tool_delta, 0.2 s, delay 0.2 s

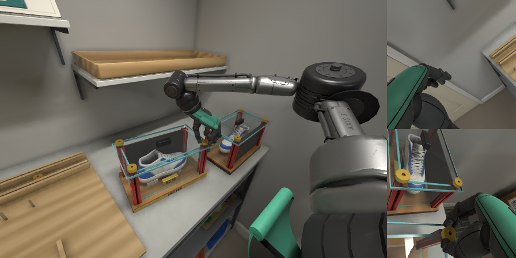R 67 320 458, 0 100 1, 99 0 11, 17, tips 14 30 124, 24 61 124, 6 63 125, -10 43 56, -22 41 51. L -575 74 -86, 0 100 0, 66 0 -75, 96, tips 15 12 123, 21 -106 124, 4 -106 125, -13 -107 122, -28 -104 102. Base. Head -42 26. Camera 495, 5 52 85, 100 -9 0

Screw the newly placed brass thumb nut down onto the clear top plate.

R501500496501500441506t500497500i500503499m500504500r500501499l500500500 L500500500 B500500500
